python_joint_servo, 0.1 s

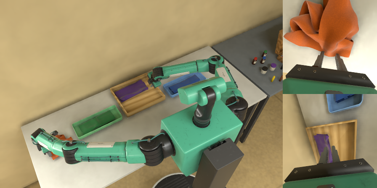R joints 82 27 -97 92 -122 70 -22, 689 -88 148, 42 2 -91, -91 -6 -42, 14. L joints 70 58 -103 36 109 -64 -112, 588 736 15, 0 0 -100, -100 -4 0, 39. Torso joints 754. Base. Camera -426 536 1566, 58 -28 -77, -46 -89 -2
right.servo_j([1.424, 0.479, -1.687, 1.606, -2.122, 1.215, -0.377])
right.gripper.move(0.014)
left.servo_j([1.229, 1.004, -1.801, 0.630, 1.895, -1.116, -1.953])
left.gripper.move(0.039)
torso.move(0.754)
base.move(0.000, 0.000, 0.000)

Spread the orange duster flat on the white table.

left.servo_j([1.223, 0.999, -1.799, 0.621, 1.899, -1.117, -1.958])
left.gripper.move(0.036)
